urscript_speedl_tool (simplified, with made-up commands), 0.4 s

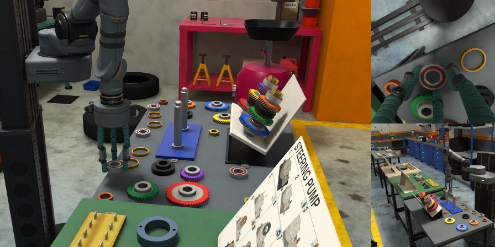R -200 572 1072, 0 100 0, -19 0 98, 53. Base. Camera 583, 1 38 93, 100 -2 0

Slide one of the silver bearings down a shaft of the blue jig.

speedl(in_tool([-0.028, 0.028, -0.033, 0.00, 0.00, 0.00]), a=5)
rq_move(169)
set_base([0.000, 0.000, 0.000])
